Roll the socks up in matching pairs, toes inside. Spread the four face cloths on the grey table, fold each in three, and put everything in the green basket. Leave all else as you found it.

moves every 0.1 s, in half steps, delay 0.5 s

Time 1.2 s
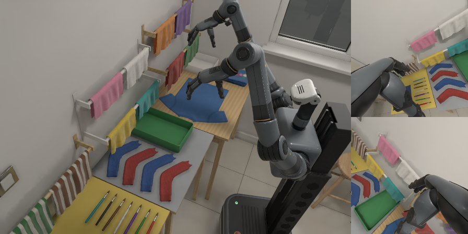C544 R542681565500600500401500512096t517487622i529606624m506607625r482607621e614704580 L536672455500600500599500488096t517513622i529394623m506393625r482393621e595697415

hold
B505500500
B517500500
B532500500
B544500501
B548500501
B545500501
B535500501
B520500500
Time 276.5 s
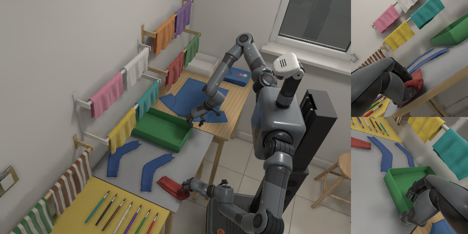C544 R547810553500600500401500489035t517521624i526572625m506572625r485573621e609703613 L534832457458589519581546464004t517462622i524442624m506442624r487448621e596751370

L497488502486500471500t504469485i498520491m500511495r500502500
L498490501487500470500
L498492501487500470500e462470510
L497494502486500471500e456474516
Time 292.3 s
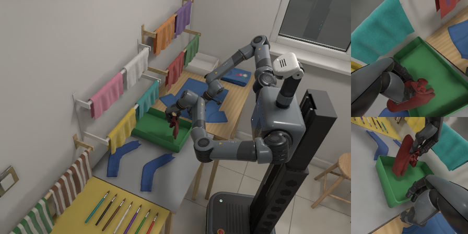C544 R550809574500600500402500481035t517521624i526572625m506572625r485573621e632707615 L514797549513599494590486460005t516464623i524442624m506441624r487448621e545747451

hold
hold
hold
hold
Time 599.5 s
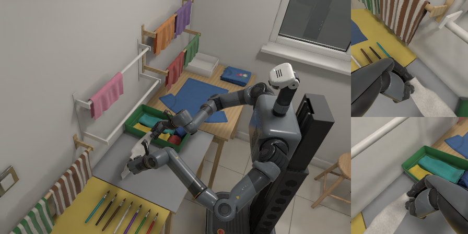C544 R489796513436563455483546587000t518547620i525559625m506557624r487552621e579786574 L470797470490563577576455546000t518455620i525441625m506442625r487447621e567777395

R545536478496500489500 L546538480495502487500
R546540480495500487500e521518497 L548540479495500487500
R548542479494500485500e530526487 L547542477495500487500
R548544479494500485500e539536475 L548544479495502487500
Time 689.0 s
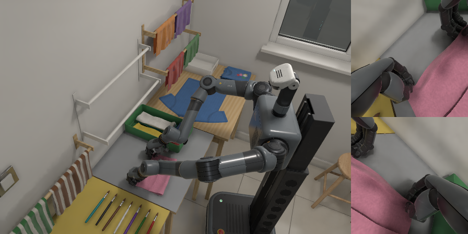C544 R488837513509600497404509527001t518545618i525562623m506562623r486563621e560750573 L468838469509599494584489446000t518450617i524444622m506441622r486439621e543735417

Rt499494502i500498500m500499500 Lt499517503i501490502m500494501r499492500
Rt499495502i500500501r500499500 Lt499517503i501489502
Rt500496501r500499500 Lt499512501i501491501
Rt500497501i500501500 Li501492501
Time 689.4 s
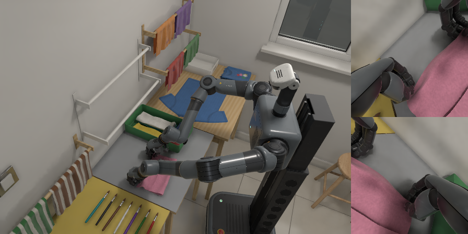C544 R488836513509600497404509527001t518544620i525562624m506562624r486559621e560750573 L468837469509599494584489446000t518457621i524443623m506441623r487443621e543735417

Rr500499500
Rt500498501 Lt500501500
Rm500500501 Lt500499500i501494502m500499501r500499500
Rt499498501r500501500 L500502500t500498500
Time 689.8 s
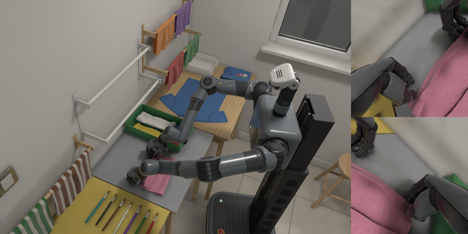C544 R488836513508600497404509527007t517537622i525561625m506560624r487557621e560750573 L468837469509599494584490446022t517475624i525437624m506435624r486436621e543734416

R502502499t499497501m500501501r500503500 L500496500i501492501m500498500r500498500
Rm500501500r500505500 L500492500t500498500i501493501
R502500499t500499501i500501501m500499500r500503500 L500488500t500498499i500497500
R504500500t500499500i500500501m500499500 L500486500t500499500i500502500m500498500r500498500
Rt500501500r500499500 L500488500i500504499
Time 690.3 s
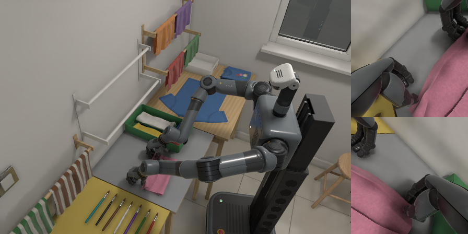C544 R488836513508600497404509527009t517535623i525561624m506561625r487557621e560750573 L468837469509599495584490446026t517477624i525434625m506435625r486435621e543734416

R503502501t500503500r500497500 L500490500t500502500i500502499m500497500r500497500
R503502498t501509498i500495499m500498499r500495500 L500492500t500501500i500502500m500499500r500499500
Rt502517494i499491497m500495498 L502492499t500503500i500498500m500497500r500497500
R504500500t503523491i499487495m500492497r500496500 L503492498t500501500i500499500m500499500r500499499
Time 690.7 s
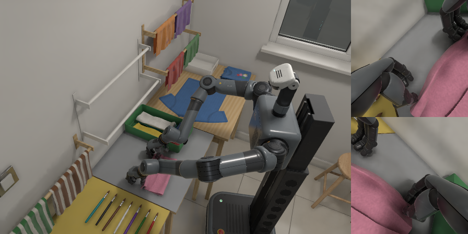C544 R488836513509600497404509527011t517534624i525562625m506560625r486561621e561750573 L468835469509599494584489446027t517474624i526428625m506433624r486433621e544733416

Rt504527487i499484493m500491496 L503494498t500504500i500496500m500496500r500496499
R502500499t504527486m500491496 L503496498r500497500
R502500499t504527486i499484493m500490496
hold
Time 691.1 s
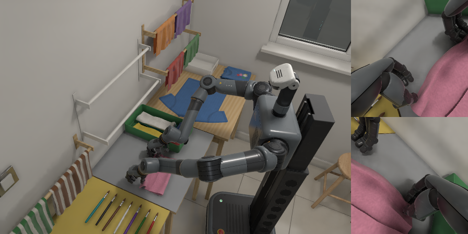C544 R489837513509600497404509527005t517538623i525560625m506560624r487557621e561750574 L468833469509599494584489446028t517476624i526431625m506431625r485431621e544732415

L501500502
Rt504527486i499483493r500499500
hold
L498508501
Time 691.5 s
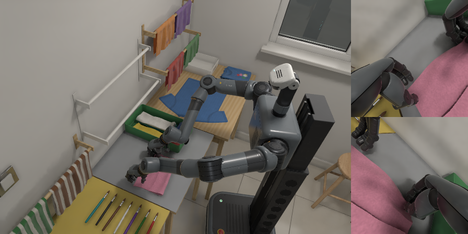C544 R489836512509600497404509527000t517542622i525558624m506559624r487554621e561750574 L469832469509599494584489446036t517479624i526427625m506427625r485427621e544731414

L498518504501500502500
L498522504502500503500t500501500i500499500r500499500
L497522502503500505500t500500499i500500499r500500499
L498518501t500501500i500499500m500499500r500499500
L501510502502500503500t500499500i500502500m500501500r500501500
L503506501t500496500r501506500e500500500
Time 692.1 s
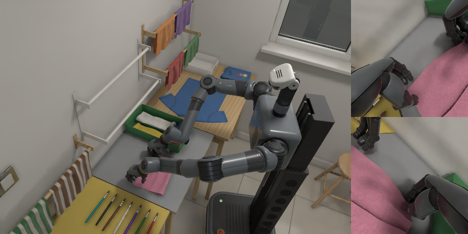C544 R489836512509600497404509527000t517542622i525558624m506559624r487553621e561750574 L469833469509599494584489446036t517480624i526427625m506427625r485427621e544732415

Lt501490498i500504499m500503499e499498503
L502506499499500498500t502481496i499510498m500505499
L502506496498500497500t503473492i499515496m500508498r500503500
L504504495t503473491i499516496m500509498
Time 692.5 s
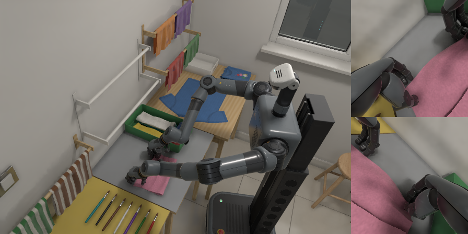C544 R489836512509600497404509527000t517542622i525558624m506559624r487553621e561750574 L468837470505600496584493446037t516480624i526427625m506426625r485426621e544736414

L504504495498500497500t502480492i499512496m500509498r500503500
L505502497t501488495i499510497m500507498r500505500
L505502497497500499500t501490496m500507499
L505502497497500499500t501488495i499512497m500507499r500505500
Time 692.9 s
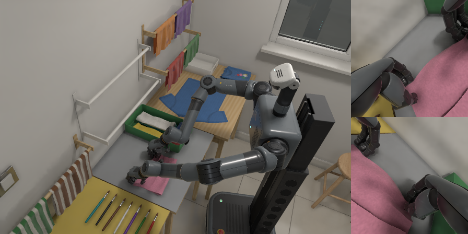C544 R489836512509600497404509527000t517542622i525558624m506559624r487553621e561750574 L468837470506600496584493446020t518468622i525433623m506430624r486432621e544735415

L505502497498500497500t501487494m500507498
Lt502486494i499513496m500508498r500504500
L502504496t502485494i499513496m500508498
Lt502484493i499514495m500509498r500503500
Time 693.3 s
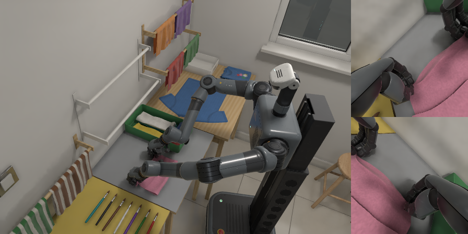C544 R489836513509600497404509527000t517542622i525558624m506559624r487553621e561750574 L469837469507600495584491446000t519455618i525440622m506437623r486437621e544734415

L502504496t502482492i499515495m500509497
L505504497i499516494m500510496r500503500
Lt502481491m500510496
L502504496t502480490i499517493m500511496r500502500
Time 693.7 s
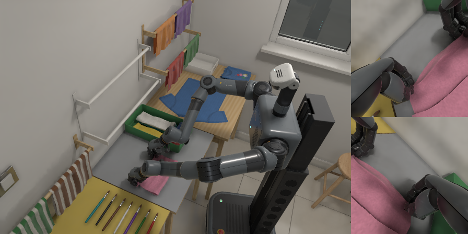C544 R489836513509600497404509527000t517542622i525558624m506559624r487553621e561750574 L470837469509599494584490446000t518455619i525441623m506438624r486441621e544733415

Lr500502500
hold
Lt503480489i499517493m500512495
Lt503479489r500501500
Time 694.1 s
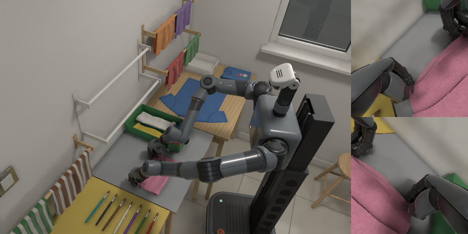C544 R489836512509600497404509527000t517542622i525558624m506559624r487553621e561750574 L470837468509599494584490446000t518454620i525442624m506439624r487444621e544733415

hold
R500500500501500502500 Li499517493
R502494499503500505500 L503498494502500503500
R506484499503500510500 L508488493505500509500
R510478497504500514500 L510484494509500511500i499517492m500512495r500501500e519510452
R511478496504500514500 L510478494511500515500i499515493e523514448
R510478497504500514500 L510478497511500515500t503483491e526524446
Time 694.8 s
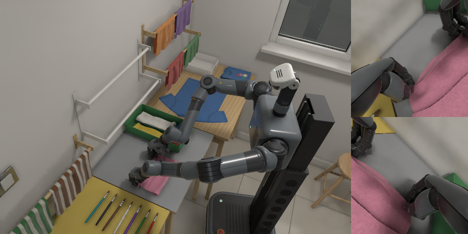C544 R489836512508600497404508527000t517542622i525558624m506559624r487553621e561750574 L471837468509599494584490446000t518454620i524442624m506440625r487447621e544733415

R507478496504500514500e500486504 L508478498510500513500
R505484497503500510500e501490502 L504482495506500510500m500511495
Re500498500 L501492497503500505500
Rm500489495 Lr500501500
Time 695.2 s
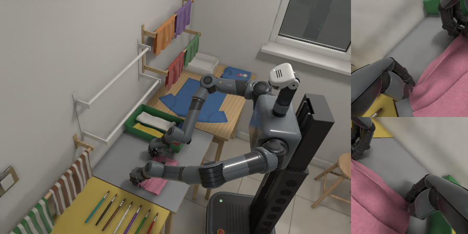C544 R491832512499600500404499527000t517542622i525558624m506559625r487553621e561748576 L472834467500600500584500446000t518450618i524446623m506441625r487447621e548735405

Li499517493
hold
hold
Lt503482490
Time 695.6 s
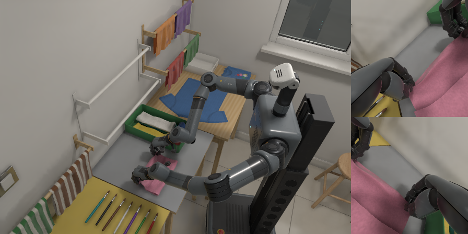C544 R492829511491600502404491527000t517542622i525558624m506559625r487553621e562747577 L473830467493600504584508446000t517450619i524444624m506442625r487448621e552739398

R502500499
hold
hold
R510488497502500508500 L510490497504500507500
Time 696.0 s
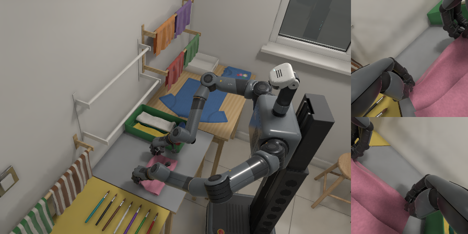C544 R492829512492600502404491527000t517542622i525558624m506559625r487553621e562747577 L473830467493600504584508446000t517450619i524444624m506442625r487449621e552739398

R518478492505500516500 L517480493510500513500
R522478490507500519500 L521478488512500516500
R522482490507500519500 L522482490513500518500
R522488490505500520500 L522488490512500516500
R523494491504500519500 L522494490512500516500
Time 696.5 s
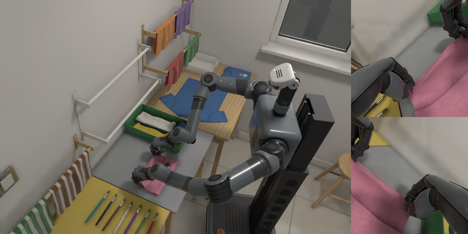C544 R492829511491600502404491527000t517542622i525558624m506559625r487553621e562747577 L473830467492600505584509446000t517450619i524444624m506442625r487449621e553740396

R523500491506500518500e497508490 L523498491512500516500
R526504489506500518500e496508489 L524502489512500516500
R527504487506500518500 L525504488512502516500
R527506487506500518500 L527506487511500515500
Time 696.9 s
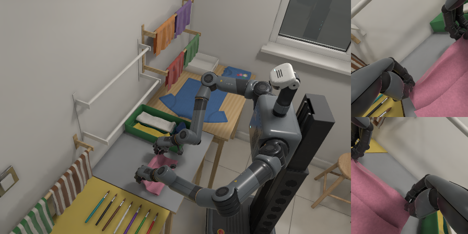C544 R497824509474596507407473526000t517543622i525559624m506559625r487553621e562748578 L478825465479597513582525448000t517450618i524444624m506442625r487449621e563749385

R526506489506500518500 L525506490511500515500m500511495
R525508490505500516500 L524508489510500517500
R524510489504500514500 L524512489509500516500
R522512490505500513500 L521514488509500511500
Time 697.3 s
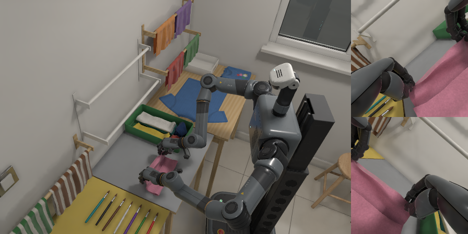C544 R502824507462592510412460525000t517543622i525559624m506559625r487553621e561750575 L482825463467592521577539450000t517450618i524444624m506442625r487449621e575762379

R520514491504500511500 L518514492508500509500m500511495
R519518493504500511500e498518480 L517518490506500510500
R519520493503500512500e499520478 L518520492506500510500
R517518493502500511500e501520481 L516520491506498510500
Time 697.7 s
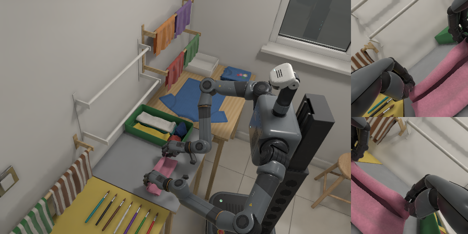C544 R506825505452587513417450524000t517543622i525559624m506559625r487553621e561755572 L487826461458587527573550453000t517450618i524444624m506442625r487449621e589777379

R510512494501500506500 L509514492r500501500
hold
hold
hold
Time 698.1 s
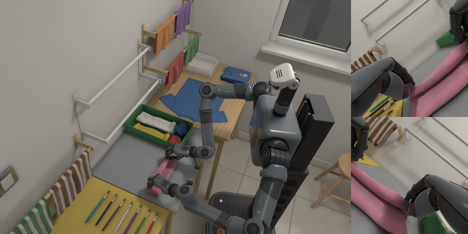C544 R511829503443580516423441522000t517543622i525559624m506559625r487553621e561760568 L491830459451581532568559456000t517450618i524444624m506442625r487449621e603791385

L500500500
hold
hold
hold
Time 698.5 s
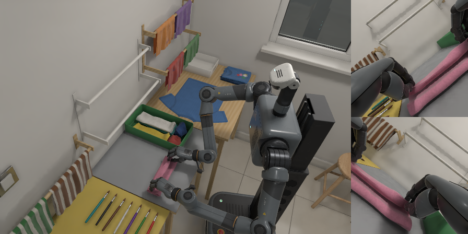C544 R512830502440579516424438522000t517543622i525559624m506559625r487553621e561762566 L492832458448579533566561457000t517450618i524444624m506442625r487449621e608796389

hold
Rt503524488i499483493m500490495 L502500499t503485492i499516493m500510495r500499500
R504498500501500497500t501511496i499491497m500494498r500503500 L503498498499500498500t501496499i499508497m500506497r500496500
R506496499t500495501i500500499m500501500r499508500 L506496499t500513504i500497500m500498499r499492500
R508496498499500498500t499491502i500501500r499507500 L508494498498500497500t500515505m500499499r499492500
R510494497498500497500t499484502i501507500m500506499r499509500 L510494497t500523504i501492500m500492499r499492500
R510494494500500496500t500489502i500503501m500502500r500502500 L510492497498500497500t500510502i500497500m500497500r500496500
R512492493497500490500t500491500i501507500m500506500r499506500 L512490500495502491500t500509500i501493500m500494500r499493500
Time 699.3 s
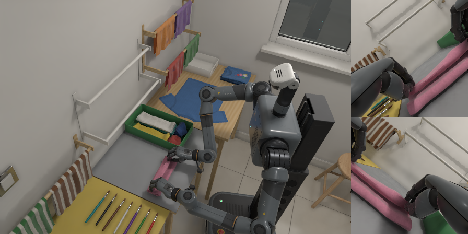C544 R513830502441579516424439522000t517543622i525559625m506559625r487554621e561761566 L492832458449579532567561457000t517450619i524444624m506442625r487449621e608796388

R514488492495500484500t500499500i500501500m500502500r500502500 L514486496493502488500t500501500i500497500m500498500r500496500e452416445
R517482493495500484500t500495500i501506500m500507500r499508500 L518484492491500484500t500507500i501492500m500493500r499492500e449400444
R521480492494500482500t500499500i500501500m500502500r500502500 L522480490490500483500t500502500i500497500m500497500r500497500e452396454
R525476490494500482500t500494500i501507500m500507500r499507500 L526478489488500484500t500507500i501493500m500493500r499493500e458394464
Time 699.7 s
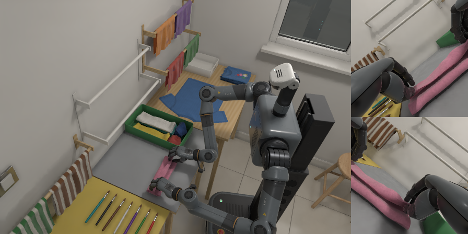C544 R514829502443581516423441522014t517532624i525562624m506562624r486562621e561761567 L494831457450581531568559456012t517467623i525439624m506438624r486440621e607791384

R524474489495500484500t500495500 L524476489489500485500t500506500i500495500m500495500r500494500e467402475
R516484491498500489500 L516484491e483440487
Rr500502500 Lr500498500e495480496
Lt500501500
